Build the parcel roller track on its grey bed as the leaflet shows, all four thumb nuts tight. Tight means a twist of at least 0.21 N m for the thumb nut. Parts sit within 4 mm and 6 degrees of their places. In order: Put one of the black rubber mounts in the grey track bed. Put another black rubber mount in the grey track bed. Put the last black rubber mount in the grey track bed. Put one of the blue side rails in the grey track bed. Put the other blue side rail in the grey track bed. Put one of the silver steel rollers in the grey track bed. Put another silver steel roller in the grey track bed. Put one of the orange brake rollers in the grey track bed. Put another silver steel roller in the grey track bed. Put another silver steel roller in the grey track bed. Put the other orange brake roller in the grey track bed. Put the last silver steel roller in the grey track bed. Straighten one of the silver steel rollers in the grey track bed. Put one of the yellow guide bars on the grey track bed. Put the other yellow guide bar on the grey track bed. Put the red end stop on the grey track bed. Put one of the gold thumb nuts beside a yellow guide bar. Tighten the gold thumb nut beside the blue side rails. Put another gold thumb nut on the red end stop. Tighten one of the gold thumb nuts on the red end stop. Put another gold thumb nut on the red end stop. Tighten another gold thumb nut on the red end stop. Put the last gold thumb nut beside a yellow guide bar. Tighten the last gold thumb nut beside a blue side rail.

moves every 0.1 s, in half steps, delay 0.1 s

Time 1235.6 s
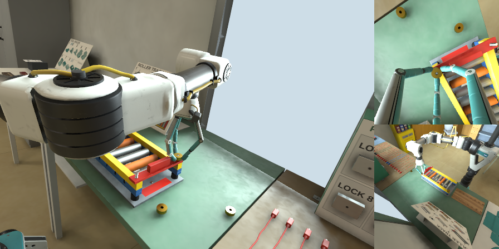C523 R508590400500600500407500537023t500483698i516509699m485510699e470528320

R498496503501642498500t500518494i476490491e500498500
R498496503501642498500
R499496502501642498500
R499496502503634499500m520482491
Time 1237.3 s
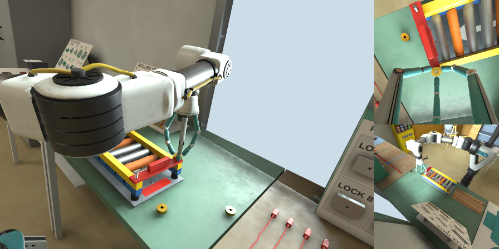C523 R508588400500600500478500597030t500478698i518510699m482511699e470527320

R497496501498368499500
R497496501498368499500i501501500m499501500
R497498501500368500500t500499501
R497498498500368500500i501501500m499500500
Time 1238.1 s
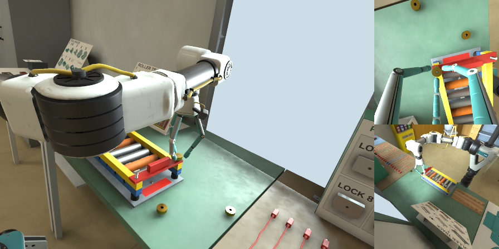C523 R508588400500600500404500472034t500477699i520512699m480512699e470527320

R496498500500368500500
R497498498500368500500
R497496501500366500500e500498500
R497498501500374500500
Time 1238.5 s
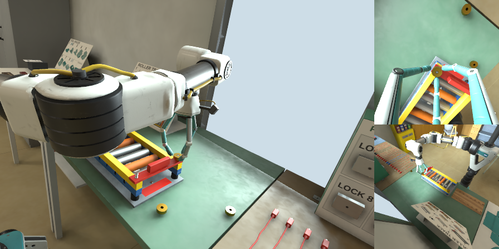C523 R508588400500600500455500411034t500476699i520512699m480512699e470528320

R497504501500412500500
R496512500t500502500i498499500m502499500
R496510500t500504500i496498500m504497500
R497504501501498498500t500504500
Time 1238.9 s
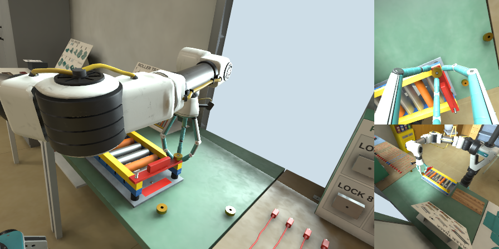C523 R508589400500600500492500400030t500478699i518511699m482511699e470528320

Rt500504500i496498500m504497500
R497498501t500504500i501500500m499500500
Rt500504500
Rt500503499i494496498m506496498
Rt500510496i483490494m518490494
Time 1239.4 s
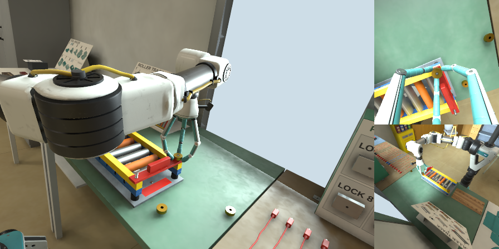C523 R508590400500600500492500400025t500483699i518510699m483510699e470528320

Rt500518493i474485490m528484489
Rt500521492i472485488m529483487
Ri472487489
Rt500519493
Ri472488489
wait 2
R497496501500518500500
R497496501500538500500
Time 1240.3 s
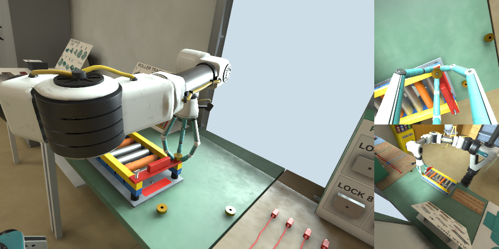C523 R508590400500600500492500400022t500484698i516508699m484510699e470528320

R497496501500552500500i471489488m527482487
R497496501500556500500
R496496500500556500500i470491488m526480487
R496496500500556500500
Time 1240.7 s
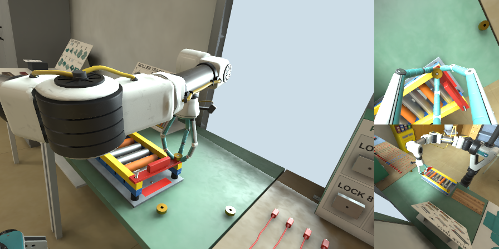C523 R508590400500600500462500407022t500484698i517507699m485511699e470528320

R496496500500556500500
R496496500500556500500
R496496500501556498500i469493488m526479487
R496496500501556498500
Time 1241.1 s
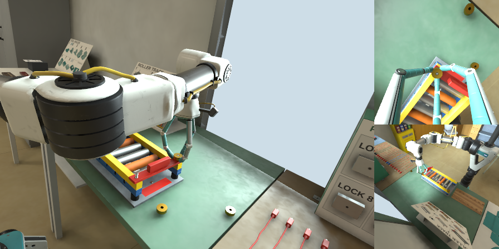C523 R508590400500600500433500425023t500484698i518506699m485511699e470529320

R496496500500556500500i467495488m524477488e500496500
R497496501500554500500i469491488m522476488
R500496500500544500500
R498496499500532500500i470488488m520476488
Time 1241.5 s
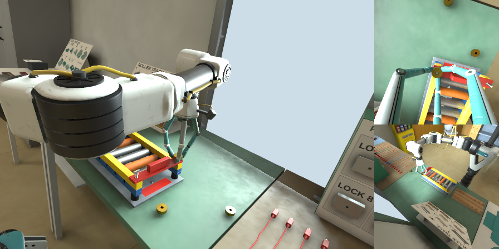C523 R508590400500600500413500451022t500483698i516510699m487512699e470528320

R498496499500524500500
R498496499500522500500m519474488
R498496499500520500500
R498496499500520500500
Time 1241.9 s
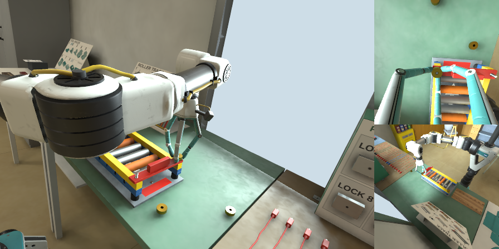C523 R508590400500600500407500464022t500483698i516509699m488512699e470528320

R498496499500520500500i470490488m518473488
R498496499501520498500
R498496499501520498500i469491488m518472488
R497496498500520500500m523487490
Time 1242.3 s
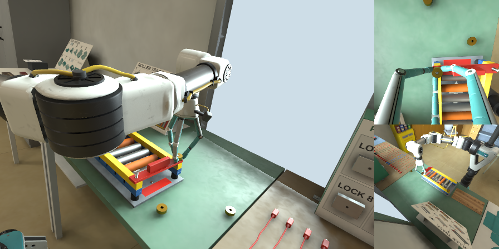C523 R508590400500600500403500475022t500484698i516510699m483501698e470528320

R496496500500520500500i469487487m525491491
R496496500500520500500
R496496500500514500500i470487488m525491491
Ri470486487m526492490
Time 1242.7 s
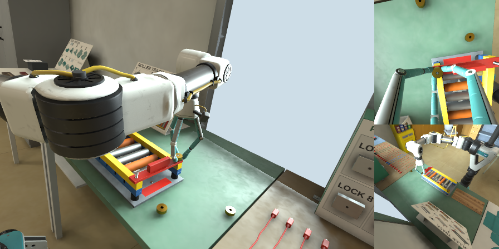C523 R508590400500600500401500486022t500484698i516510699m484502698e470528320

hold
Ri470485487m526494490
hold
Rt500514495i478488491m520495493
R494494499t500505499i492496498m507498498
R494492499t500499500i500501500m499500500
R494488499t500499500i501501500
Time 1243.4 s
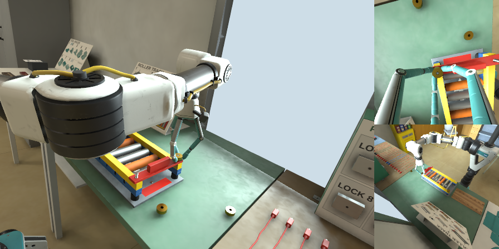C523 R508590401500600500401500488023t500484698i518510699m483502698e470528320

R496482500500494500500t500499500i501501500m499501500
R496484500500462500500t500499500i502501500m499501500
R497490501498426499500t500498500m498502500
R497496501498400499500t500498499
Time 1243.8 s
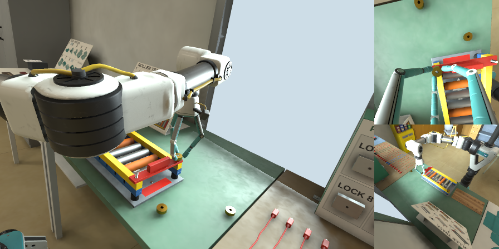C523 R508588400500600500403500476028t500481699i519512700m481503698e470528320

R497498501500392500500t500499500m498503500e500498500
R497498501500390500500t500498501m499505501
R496496500500388500500t500498501m500505501
R496498500500388500500t500498501m500504501
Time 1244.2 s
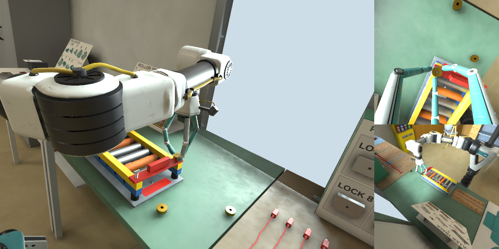C523 R508588400500600500438500421032t500478699i520512700m479508699e470527320

R497498501500394500500i501500500
R498506499500426500500t500499500m500502500
R497510501t500503500i498498500m503499500
R496510500t500505500i496497500m505498500
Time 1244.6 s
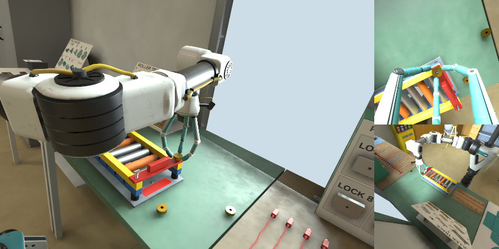C523 R508588400500600500491500400034t500477699i521512700m480511700e470528320

Ri496497500
Rt500505500i495498500m505498500
Rt500502499i498499499m502499499
Rt500509497i488494496m512493496
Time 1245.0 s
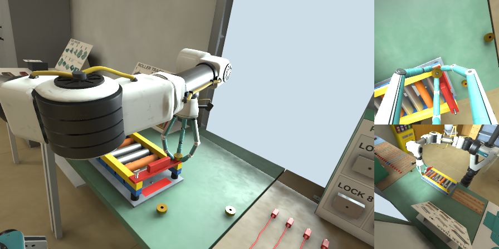C523 R508590400500600500492500400023t500483699i516509699m484509699e470528320

Rt500517494i478487491m522487491
Rt500522492i472484488m528484488
hold
Rm528484487
R497496501501502498500i474486488
R497496501501518498500
R497496501500538500500
R497496501500552500500
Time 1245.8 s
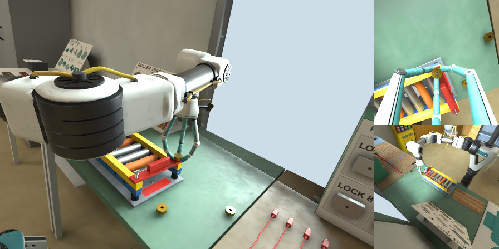C523 R508590400500600500486500401022t500483698i516508699m485509699e470529320

R497496501500556500500i472488489
R497496501501558498500i471490488m525480487e500496500
R498496499500558500500t500519493i469492488m524478487
R498496499500558500500i468495488m522475488
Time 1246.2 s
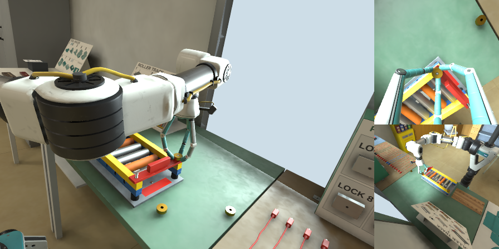C523 R508590400500600500453500412022t500484698i518503699m488514699e470528320

R498496499500558500500i467497488m520473488
R496496500500558500500i467500488m518471488
R496496500500556500500i466503489m517468488
R496496500500546500500i466506489m515465488
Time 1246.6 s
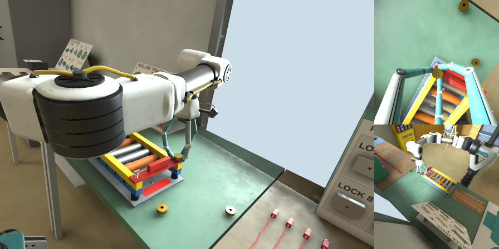C523 R508590401500600500426500433022t500484698i518499698m491517698e470528320

R493494500500532500500i468510490m514462487
R492494505500522500500i471512491
R491494507501520498500
R491494507501520498500
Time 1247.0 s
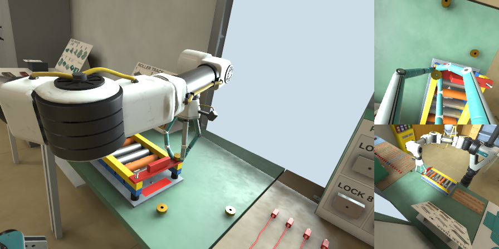C523 R509590399500600500414500449020t500485698i513497697m490518698e470528320

R491494507501518498500
R491494507500512500500
hold
hold
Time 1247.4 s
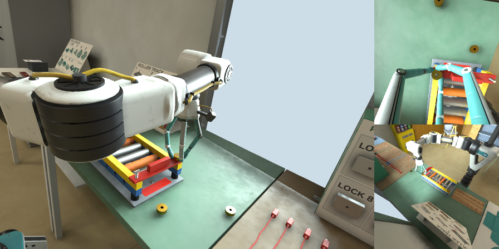C523 R509590399500600500409500458020t500485697i513496697m492519698e470528320

hold
R496496500
hold
R495496501
hold
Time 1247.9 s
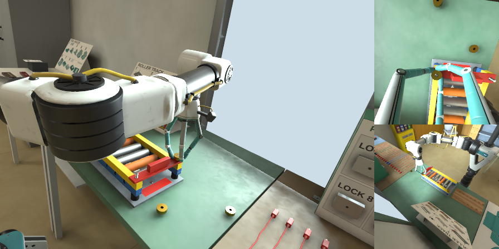C523 R509590399500600500409500458019t500485697i512496696m491519698e470529320

R497496501
hold
hold
hold
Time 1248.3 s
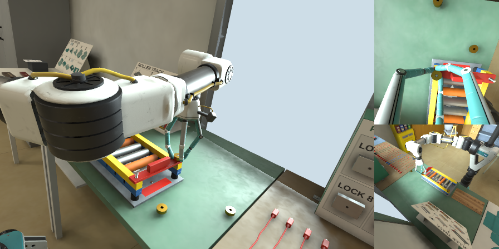C523 R509590399500600500409500458019t500486697i511496696m491519698e470529320

hold
R493496503t501509497i488504497m509480495
R491494507t500499500i500500499m500500501
R489492507i501501500m499501500
Rt500499500i500502500m498501500
R492494505t500499500i500503500m497500500
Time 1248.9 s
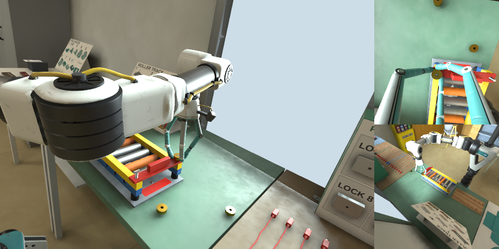C523 R508590400500600500409500458025t500483698i516494697m491521698e470528320

Rt500498500i499504500m496500500
Rt500497500i500505500m496501500
Ri499506500m498501500
Rt500500499i498506499
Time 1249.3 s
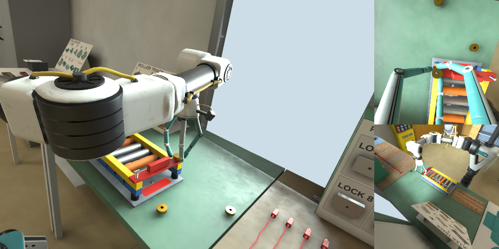C523 R508590400500600500409500458030t500480698i519497697m486522698e470528320

Rt500501500i496504499
hold
R495496501t500501500i495501499
R495492501
R495490501i495500499
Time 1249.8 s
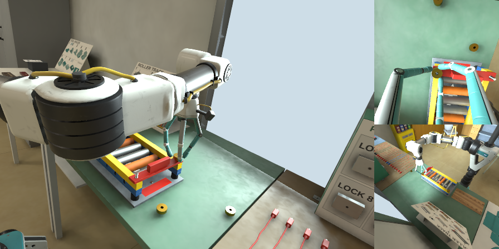C523 R508589400500600500409500458029t500481698i519501697m487522698e470528320

R497488501i494499499
R497484501
R497484501i493498498
hold
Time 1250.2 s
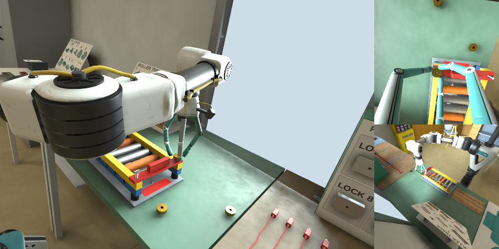C523 R508587400500600500409500458028t500481697i517501697m487522698e470528320

Ri494498498
hold
Ri495497498
hold
R496488502t500493501i504506501m493498501
R497470501t500491502i507512502m490496501
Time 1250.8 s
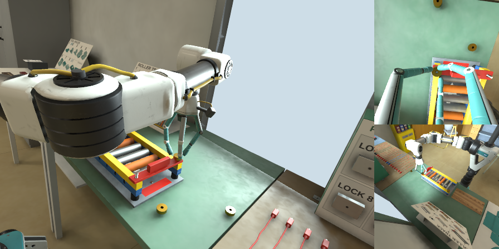C523 R508587400500600500409500458029t500480698i516500696m485521699e470528320

R510464492500496500500t500492502i509515503m491495501
R531470476500486500500t500496501i507509502m495496500
R555490459498474499500t500498500m497498500
R579504442498464499500m498499500
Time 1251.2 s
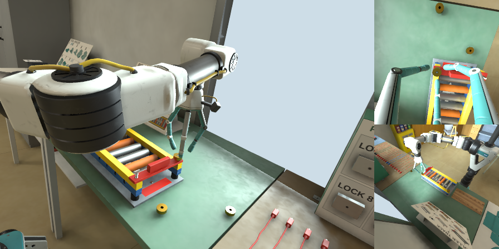C523 R513582397500600500413500451045t500472699i525515699m476516699e470526320

R592516432500458500500t500499500
R599524429500456500500
R602530428501456498500
R601534430499454497500
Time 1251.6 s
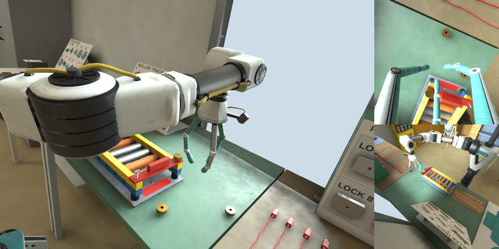C523 R530587384499600500428499430046t500471699i525515699m475515699e470528319

R595536431499456497500
R587536438499460497500
R569536448499468497500
R547532465499476497500
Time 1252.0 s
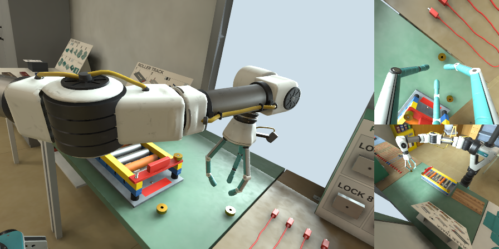C523 R548594371499600500449500414046t500471699i525515699m475515699e471529324

R527522479499486497500
hold
hold
hold
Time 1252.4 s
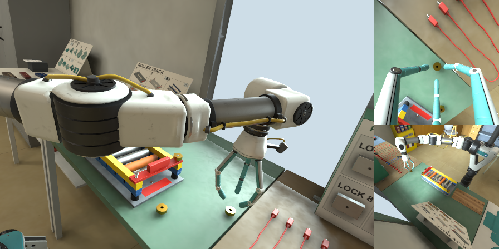C523 R550597370500600500453500412046t500471699i525515699m475515699e472530325

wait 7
R495496501
hold
hold
hold
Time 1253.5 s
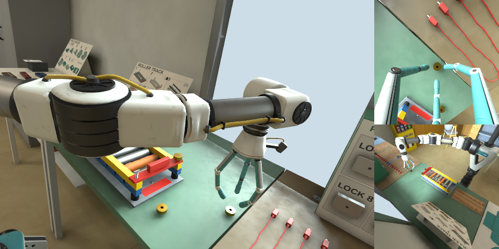C523 R550597370500600500453500412046t500471699i525515699m475515699e472530325

R497516498
R498534496
R498548496
R498546499
R496540500
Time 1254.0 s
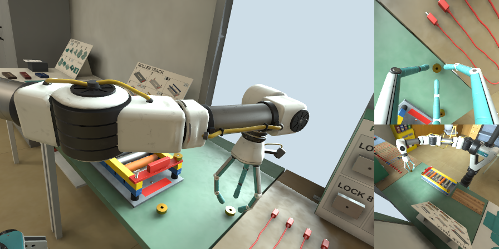C523 R550603369500600500453500412046t500471699i525515699m475515699e472533325

R496532500
R496520500
hold
hold
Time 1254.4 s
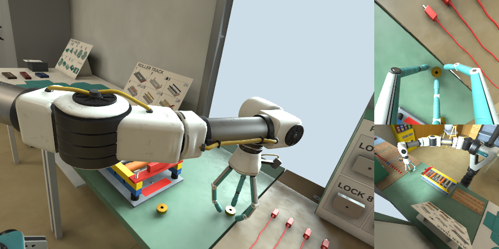C523 R550609369500600500453500412046t500471699i525515699m475515699e472535325

Rt500503500i498499500m502498500
Rt500505500i496498500m504497500
hold
Rt500505500i496498500m504498500
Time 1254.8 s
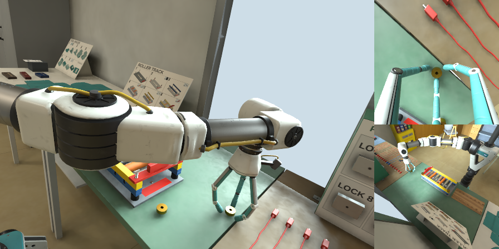C523 R550609369500600500453500412038t500475699i522513699m478513699e472535325

Rt500505500i496498500m504498500
Rt500505500i496498500m504498500
Rt500505500i496498500m504498500
Rt500505500i497498500m504498500
